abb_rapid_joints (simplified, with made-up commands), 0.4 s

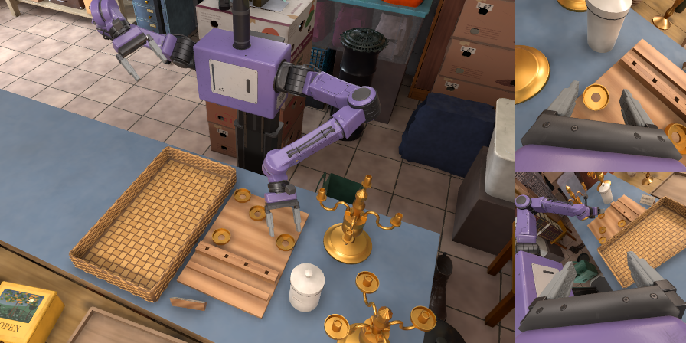R joints 142 68 80 110 119 88 -34, 400 -153 434, 16 74 -66, 88 -41 -24, 94. L joints 123 64 40 116 23 79 78, 561 384 79, 57 41 -71, 58 -81 0, 76. Torso joints 831. Base. Camera 1272 596 1101, -64 -28 -72, -40 92 1
T_ROB_R: MoveAbsJ [141.8,68.4,79.9,110.2,119.5,88.3,-33.7], v10, fine, tool0;
T_ROB_R: g_MoveTo 94.0;
T_ROB_L: MoveAbsJ [123.5,63.9,40.0,116.3,23.2,79.5,78.3], v10, fine, tool0;
T_ROB_L: g_MoveTo 75.6;
Set_torso [830.8];
Set_base [0.0,0.0,0.0];

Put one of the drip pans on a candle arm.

T_ROB_R: MoveAbsJ [141.8,68.4,79.9,110.1,119.5,88.3,-33.8], v10, fine, tool0;
T_ROB_L: MoveAbsJ [119.0,65.5,38.6,115.2,19.5,71.3,80.5], v80, fine, tool0;
